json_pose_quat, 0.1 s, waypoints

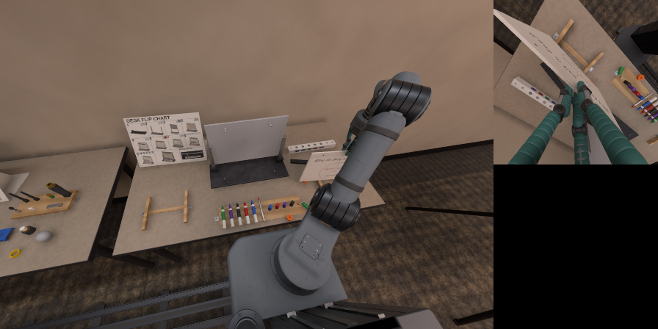R 458 -402 267, 1 0 -100, -100 9 -1, 12. Base. Camera 13 156 863, 60 -11 -79, -17 -98 0
{"arm": {"position": [0.458, -0.402, 0.267], "rotation": [0.003, -0.675, 0.738, -0.001], "gripper": 0.012}, "base": [0.000, 0.000, 0.000]}

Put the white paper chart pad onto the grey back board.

{"arm": {"position": [0.458, -0.400, 0.286], "rotation": [0.002, -0.674, 0.739, -0.003], "gripper": 0.000}}
